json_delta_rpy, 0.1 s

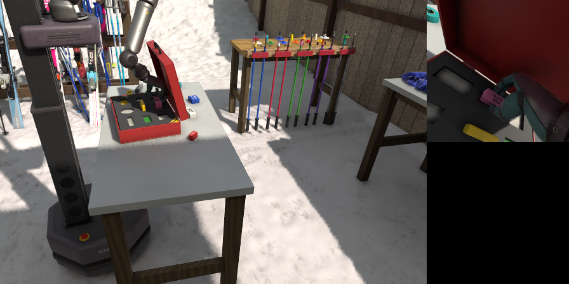R 363 -55 874, 0 0 -100, 100 -2 0, 23, tips 15 26 124, 24 64 125, 7 64 126, -10 42 56, -22 41 51. Base. Camera 83 -1382 1471, 34 78 -52, 92 -38 3

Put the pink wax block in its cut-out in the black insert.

{"arm": {"grip": 0.09}}
